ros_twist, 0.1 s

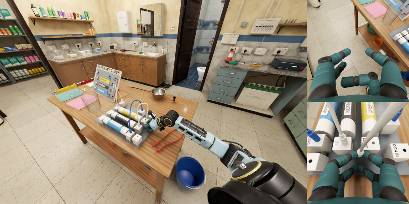R 556 -234 40, 61 34 -71, 49 -87 1, 8, tips 18 -6 129, 19 17 130, -19 6 130, -19 -4 130. L 539 375 313, 67 1 -74, 0 -100 -1, 32, tips 19 24 131, 19 -24 131, -19 -37 131, -19 -22 84. Base. Head -29 35. Camera 126 -46 570, 72 -39 -57, -48 -88 0

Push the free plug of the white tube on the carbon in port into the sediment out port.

right_twist: {linear: {x: 0.000, y: 0.000, z: 0.000}, angular: {x: 0.00, y: 0.00, z: 0.00}}
right_gripper: {position: 0.000}
right_thumb: {thumb_x: 0.000, thumb_y: 0.000, thumb_z: 0.000}
right_index: {index_x: 0.000, index_y: 0.012, index_z: 0.006}
right_middle: {middle_x: 0.000, middle_y: 0.000, middle_z: 0.000}
right_ring: {ring_x: 0.000, ring_y: 0.000, ring_z: 0.000}
left_twist: {linear: {x: 0.000, y: 0.000, z: 0.000}, angular: {x: 0.00, y: 0.00, z: 0.00}}
left_gripper: {position: 0.033}
left_thumb: {thumb_x: 0.000, thumb_y: 0.000, thumb_z: 0.000}
left_index: {index_x: 0.000, index_y: 0.000, index_z: 0.000}
left_middle: {middle_x: 0.000, middle_y: 0.000, middle_z: 0.000}
left_ring: {ring_x: 0.000, ring_y: 0.000, ring_z: 0.000}
cmd_vel: {linear: {x: 0.000, y: 0.000}, angular: {z: 0.00}}
head: {pan: 0.00, tilt: 0.00}
